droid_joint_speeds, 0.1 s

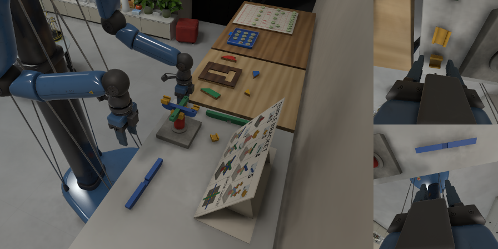R joints -10 -25 123 0 -97 21, 277 -180 179, 0 0 -100, -19 -98 0, 46. L joints -4 -4 78 0 -74 -5, 381 197 28, -1 0 -100, -15 -99 0, 58. Torso joints 839. Base. Camera 590 -707 842, -14 68 -72, 97 22 2

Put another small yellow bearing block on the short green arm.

[0.00, -0.01, 0.01, 0.00, 0.01, 0.00, 0.51, -0.01, 0.03, -0.13, 0.00, 0.11, 0.01, 0.39, 0.000, 0.000, 0.000, 0.00]
